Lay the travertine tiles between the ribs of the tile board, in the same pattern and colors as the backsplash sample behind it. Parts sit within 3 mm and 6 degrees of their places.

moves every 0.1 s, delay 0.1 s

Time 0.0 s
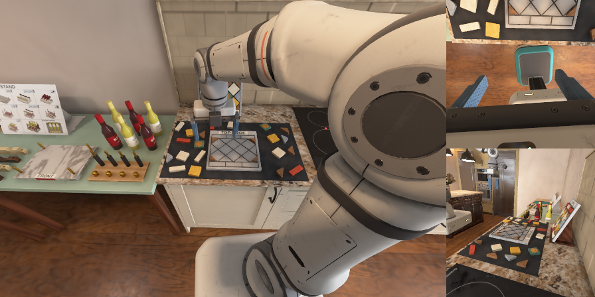C548 R493601353499600500600501508110e531514273

hold
B504500500
B514500500
B526500500
B534500500
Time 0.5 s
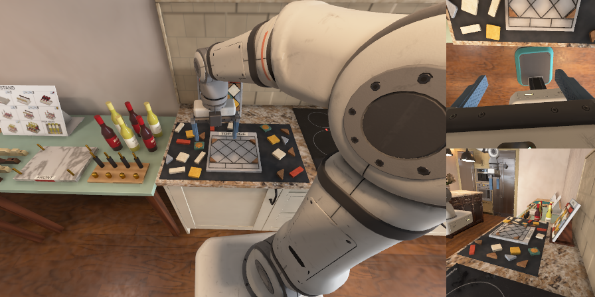C548 R492601353499600500600501508110e531514274

B537500500
B534500500
B525500500
B513500500
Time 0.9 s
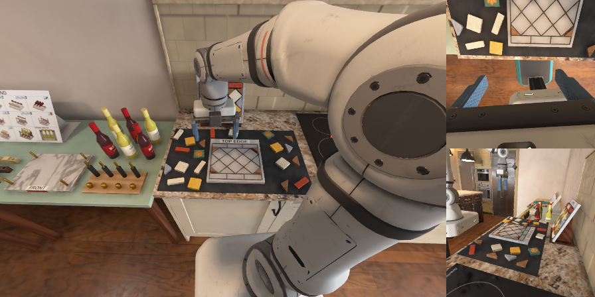C548 R492601353499600500600501508110e531514272

hold
hold
hold
hold
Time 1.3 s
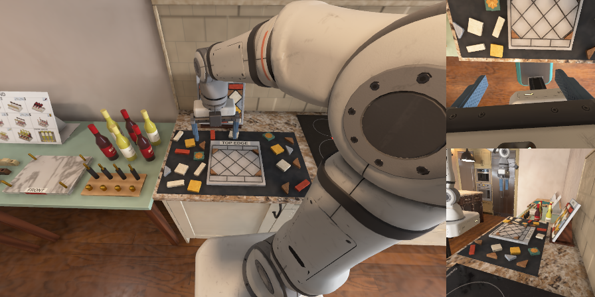C548 R492601353499600500600501508110e531514273

hold
hold
R496511503500503500460
R491524507500506500460
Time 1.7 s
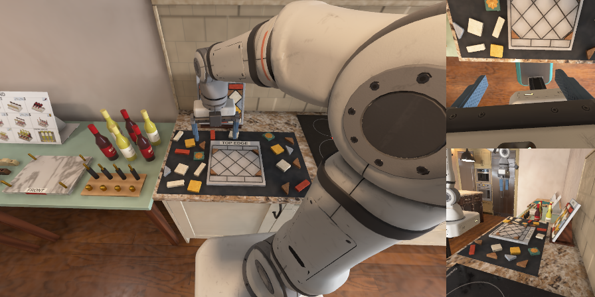C548 R492603353499600500600501506110e530514274

R486536511500509500460
R484542512500512500460
R483545513500513500460
R483546513500513500460
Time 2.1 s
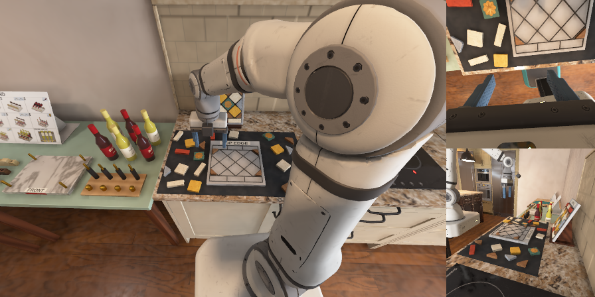C548 R486619358500600499600500490075e524515286

R483546513501512501460
R483546513501512501466
R483545513500513500500
R482546513500513500500
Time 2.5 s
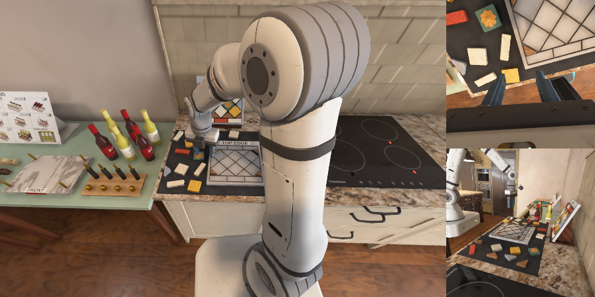C548 R479639364500600500596500472039e514521302

R482546513501512500500
R484543512501512501500
R487535510500510501500
R490526507500507501500
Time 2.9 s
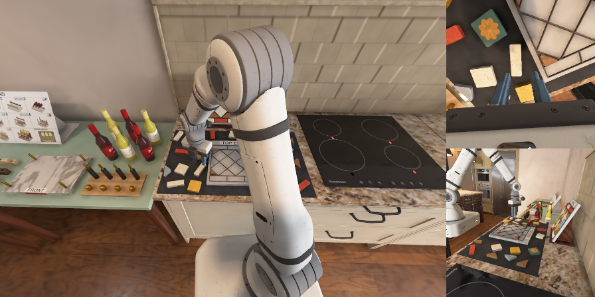C548 R472657368500600500590500456032e505529315

R495514504501504500500
hold
R500499499500500500500
R500499499
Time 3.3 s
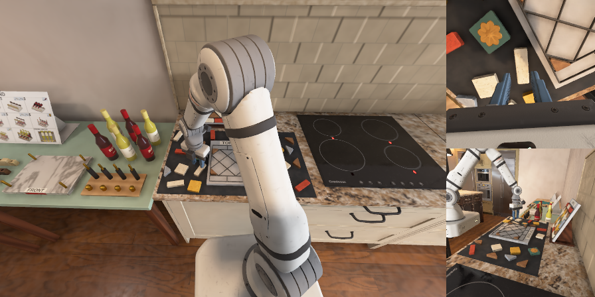C548 R471660369500600500588500453032e503531318

hold
R501502500
R502514501
R503525502
R502525502
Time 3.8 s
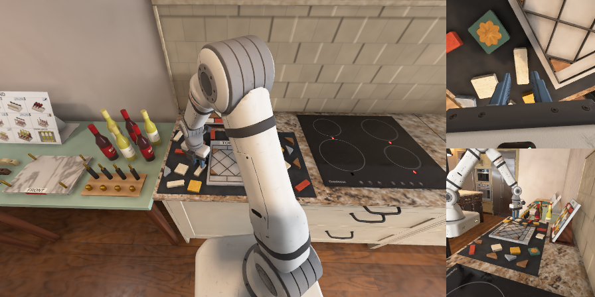C548 R471664370500600500588500453032e502534321

R501516501
R501507500
R500503500
R500501500
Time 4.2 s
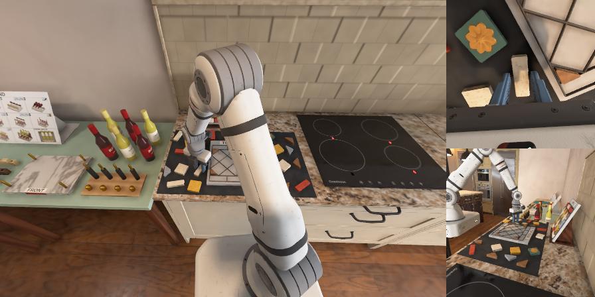C548 R472670370500600500588500453032e500536324

hold
R500499499500500500468
hold
R500500500
hold
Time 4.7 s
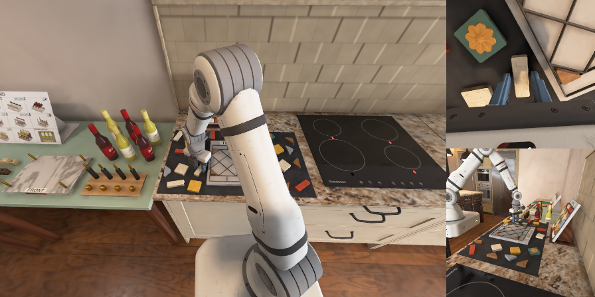C548 R472670370500600500588500453027e500536323

hold
hold
hold
hold
R500488500
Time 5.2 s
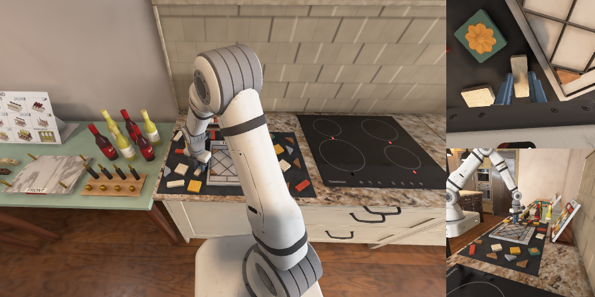C548 R472670370500600500588500453022e500536323

R502477501500502500500
R510473507501508500500
R520477514500515500500
R530486523500522500500
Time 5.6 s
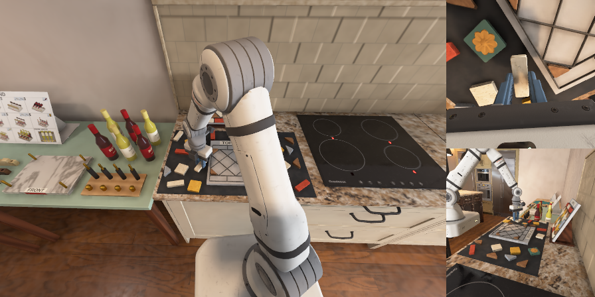C548 R476661373499600500583501444022e506532320

R537495528500527500500
R540499530500529500500
R540500530500530500500
R540500530500530500500
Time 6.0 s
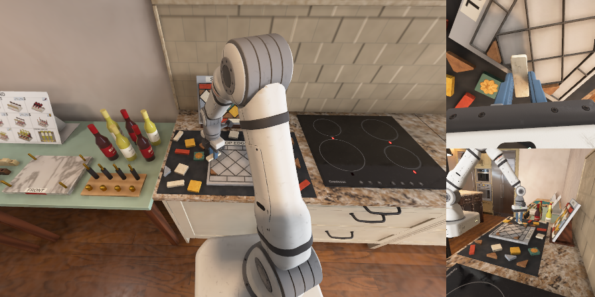C548 R492659385499600500554501416022e513533325

R540500530500530500500
R540500530500530500500
R538500529501529499500
R531502524501524499500
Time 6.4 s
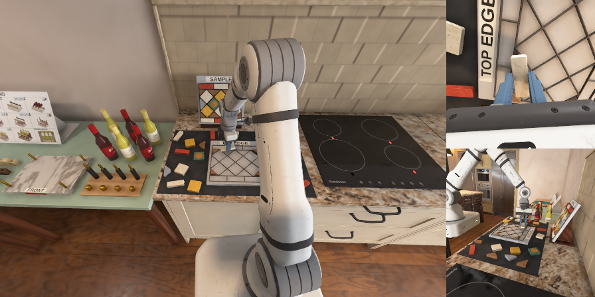C548 R508659397499600500513500401022e521536331

R523505517500517500500
R512504509500509500500
hold
hold
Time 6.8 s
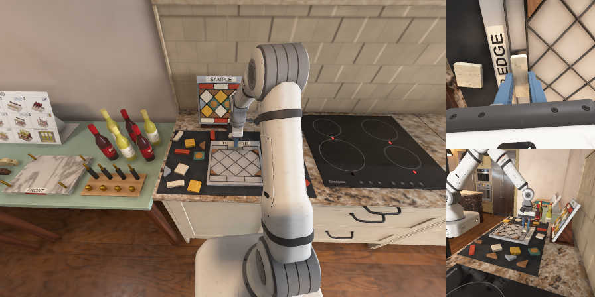C548 R514661402499600500496500400022e524539335

hold
R500504499
R499509499500500499500
R499512499
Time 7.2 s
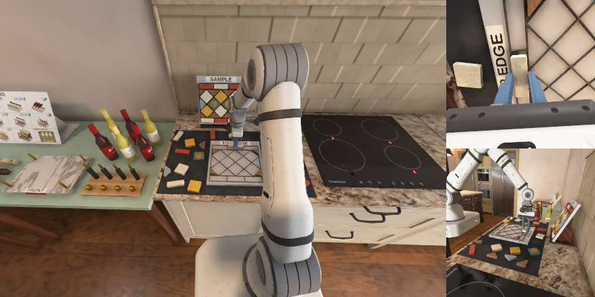C548 R514663402500600500497500400022e524539335

R499512500
R500509500
R500505500500500500510
R500502500500500500506
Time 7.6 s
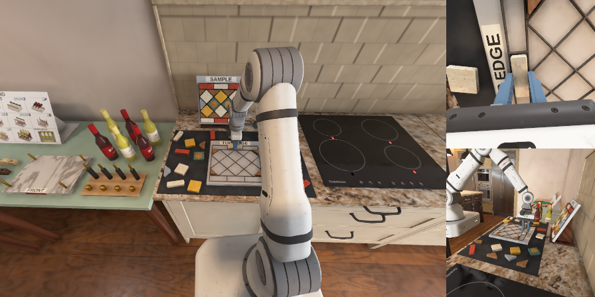C548 R514666402500600500497500400022e523541337

hold
hold
hold
hold
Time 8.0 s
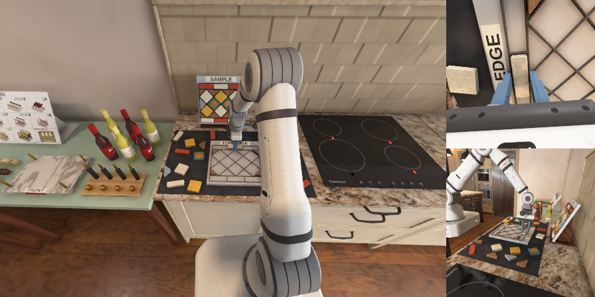C548 R514667402500600500497500400028e523541338

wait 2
R500490499
R499481500500499500503
R495481504500492500500
R490489509500484500500
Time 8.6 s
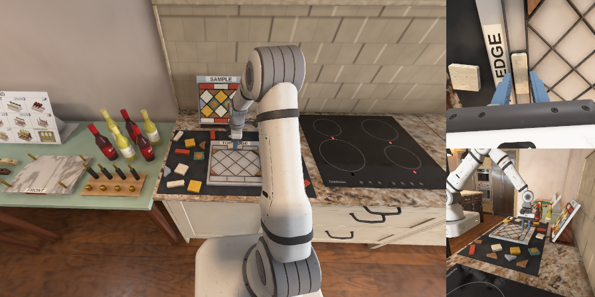C548 R514662402500600501498501400030e523539335

R485496514500476500500
R482499517500471500500
R480500518500468500500
R479500519500468500500
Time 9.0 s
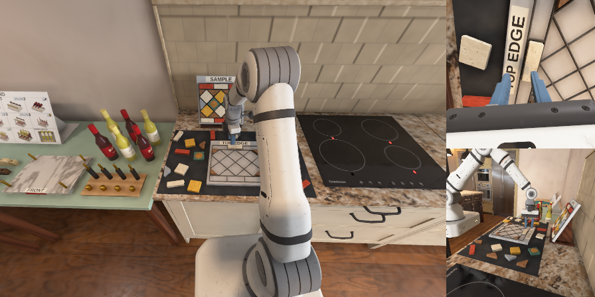C548 R507660408500600501534501406031e520542338

R480500518500468500500
R480500518500468500500
R480500518500468500500
R480500518500468500500
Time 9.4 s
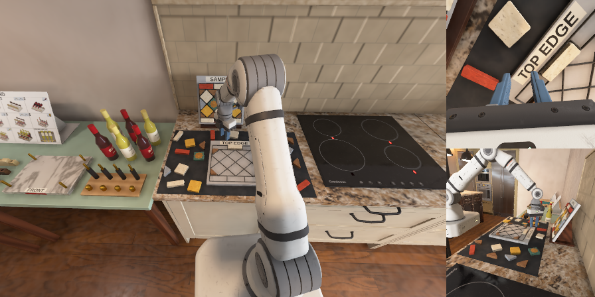C548 R499660416500600500573500431031e516548343

R480499518500468500500
R480500518500468500500
R480500518500468501500
R480501518500469501500
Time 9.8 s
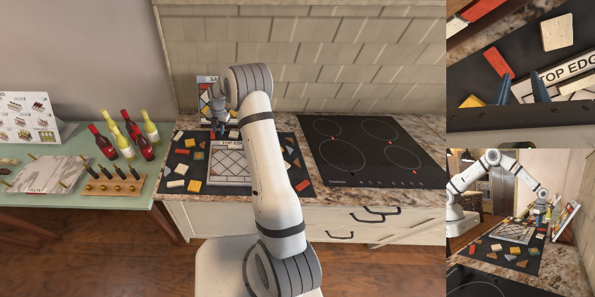C548 R490660424500600500596500471031e511555347

R484507514500474500500
R489512510500481500500
R494510506500490500500
hold
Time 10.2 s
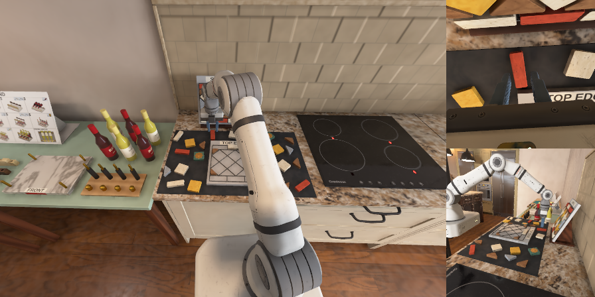C548 R485664429499600500600501505031e509561351

hold
hold
R500506499
R500513499
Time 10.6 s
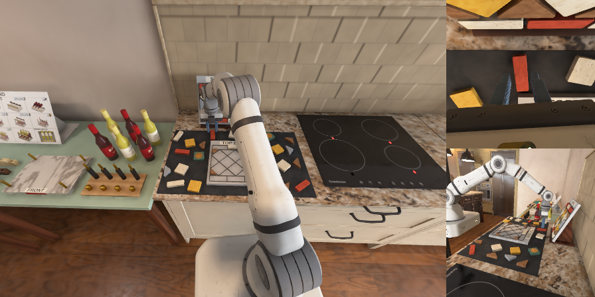C548 R484664429499600500600501506031e508562351

R500515500
R500511500
R500506500
R500503500
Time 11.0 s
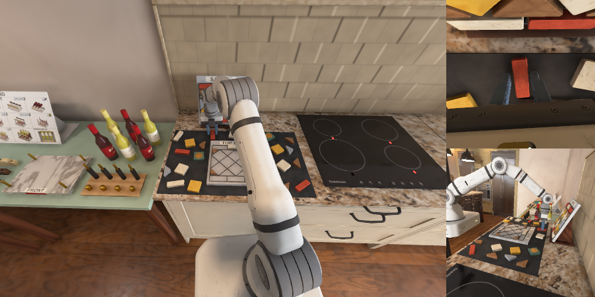C548 R484669429499600500600501506031e508564352

R500501500
hold
R501500499500500500468
hold
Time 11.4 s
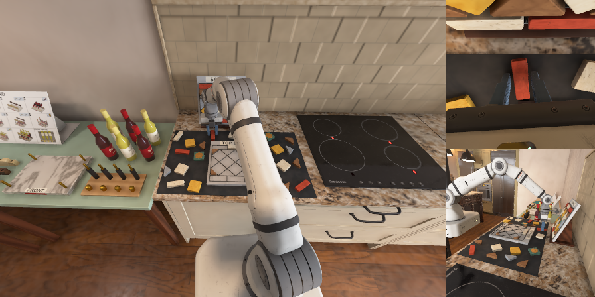C548 R484670429499600500600501506031e508564353

R500500500
hold
hold
hold
hold
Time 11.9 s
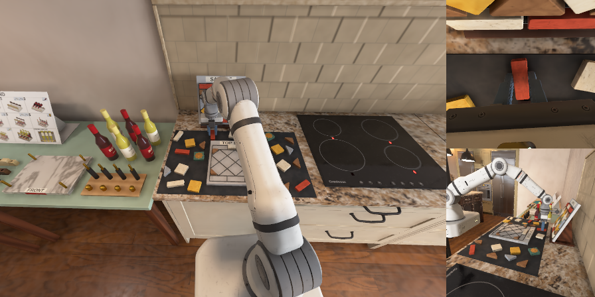C548 R484670429499600500600501506023e508564353

hold
R500488500
R502477499500498500500
R509472494500492500500
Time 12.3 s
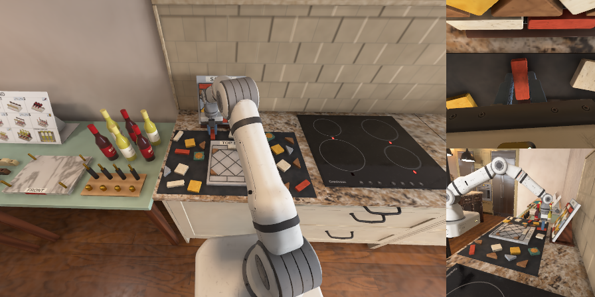C548 R485666429499600500600501507023e509562351

R519476488500484500500
R529485484500475500500
R535494480500470500500
R537499478500467500500
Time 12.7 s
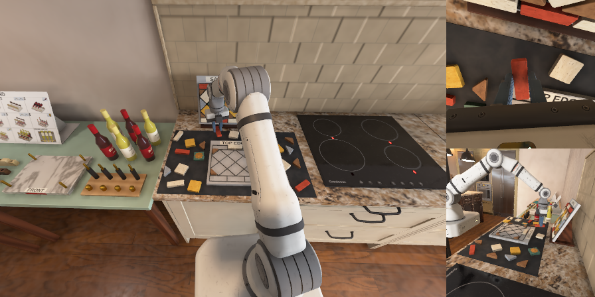C548 R495659423499600500593501538023e514552346

R538500478500467500500
R538500478500467500500
R538500478499466499500
R538499478499466499500
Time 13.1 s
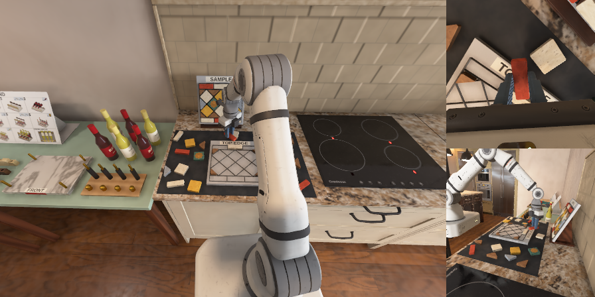C548 R511659414499600500564501577023e522544340

R537499478500467500500
R537500478500467500500
R536500479500467499500
R530502483500473499500
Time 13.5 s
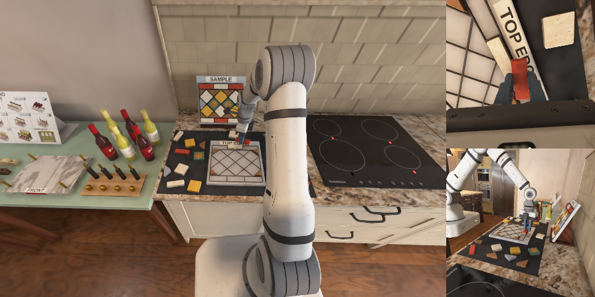C548 R526659405499600500522500598023e530539335

R522505487500481500500
R512504493500489500500
hold
hold
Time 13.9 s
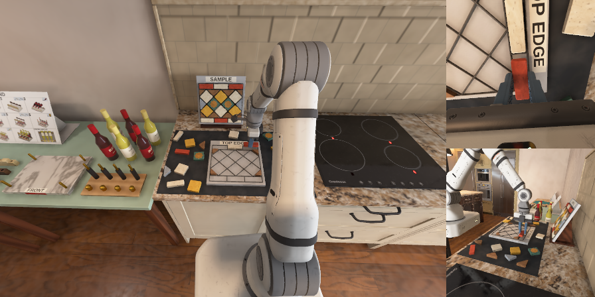C548 R532661401499600500503500600022e533537334

hold
R500505500
R500509501
R499512501
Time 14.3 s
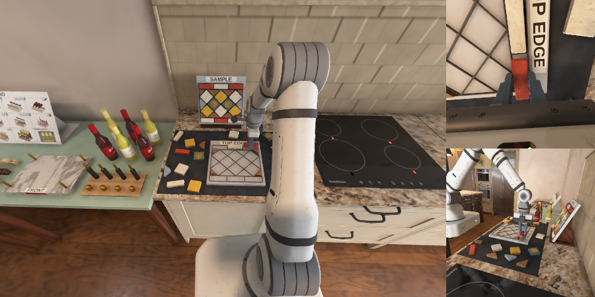C548 R532663401500600500503500600022e533538335

R500512500
R500509499
R500505500500501500510
R500502500500501500506
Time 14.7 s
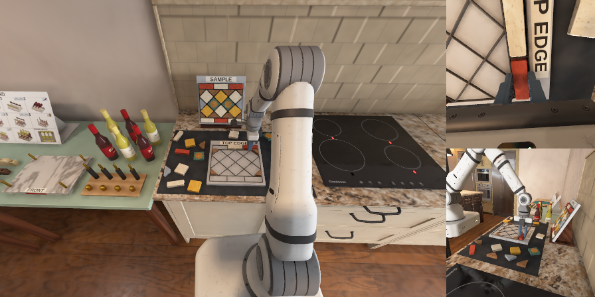C548 R532667401500600500504500600023e533540337

hold
hold
hold
hold
R500490500
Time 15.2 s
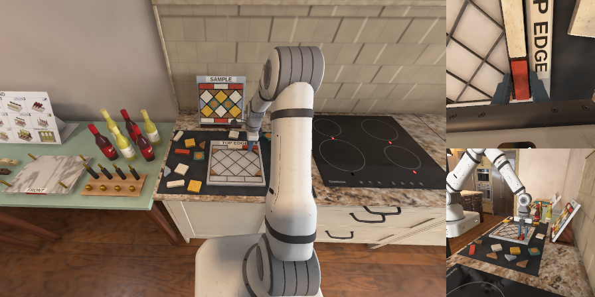C548 R532667401500600500504500600028e533540337

R498481500500500500503
R486481499
R472489498
R457495498500501500500
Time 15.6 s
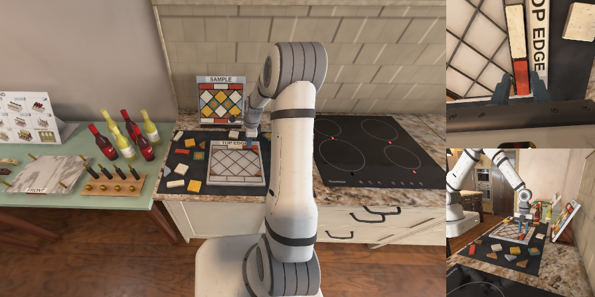C548 R526660401500600500504500600031e530537334

R448498498500502500500
R443499497500502500500
R443500497500502500500
R443501497500502501500
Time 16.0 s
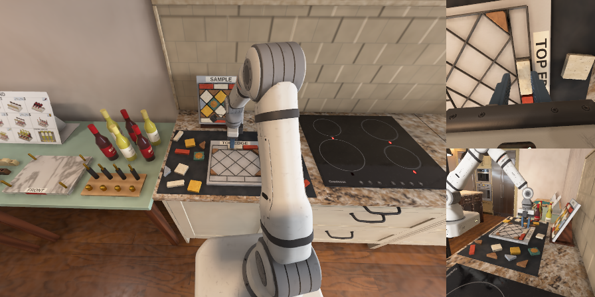C548 R504660400500600500507500600031e519538333

R444500497500502501500
R444499497
R443500497500501500500
R443500497500502500500
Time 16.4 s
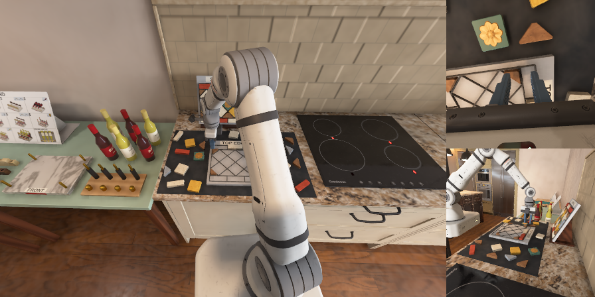C548 R480660399500600500509500600031e507541333

R444500498
R444500497500502501500
R445501497500502501500
R455507497
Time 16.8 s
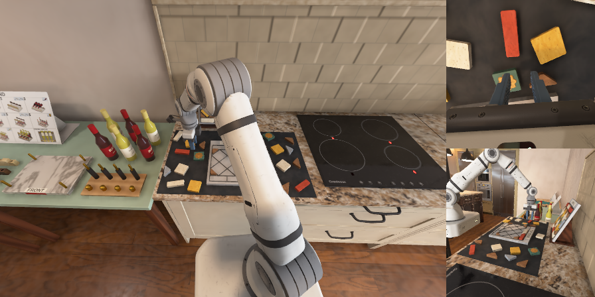C548 R457660398500600500512500599031e495547333

R468512498500501500500
R483509500
R494503500
hold
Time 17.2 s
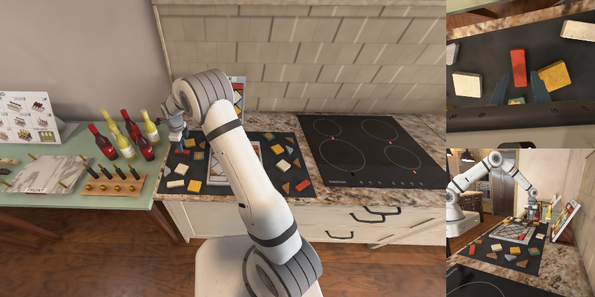C548 R448664398500600500513500599031e490551334

hold
hold
hold
R501507499
R501514499
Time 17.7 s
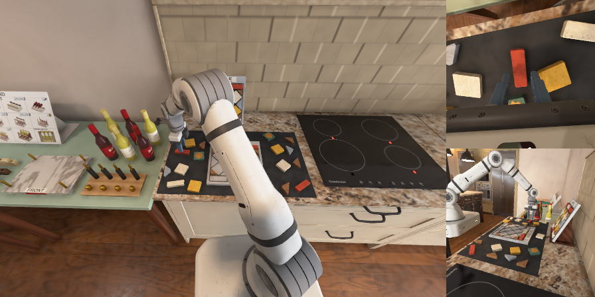C548 R448664398500600500513500599031e490551335

R501516499
R500512500
R500507499
hold
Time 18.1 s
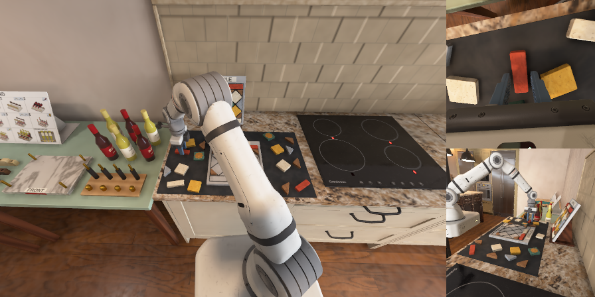C548 R448670397500600500513500599031e489554336

R500501500
R500500500500500500468
hold
hold
